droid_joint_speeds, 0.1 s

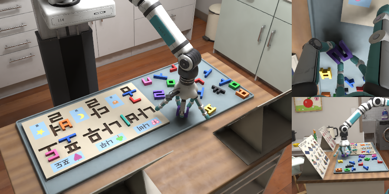R joints -26 72 58 0 50 -114, 676 304 844, 0 0 -100, -77 64 0, 54, tips 0 -34 147, 107 -35 134, 21 29 146, -20 28 147, -105 -34 136. Torso joints 785. Base. Camera 1432 -268 1698, -68 35 -65, 45 89 1

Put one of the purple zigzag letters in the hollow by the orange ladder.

[0.13, -0.47, 0.69, 0.00, -0.22, -0.04, 0.75, 0.000, 0.000, 0.000, 0.000, 0.000, 0.000, 0.000, 0.000, 0.000, 0.000, 0.000, 0.000, 0.000, 0.000, 0.000, -0.001, 0.000, 0.000, 0.00]
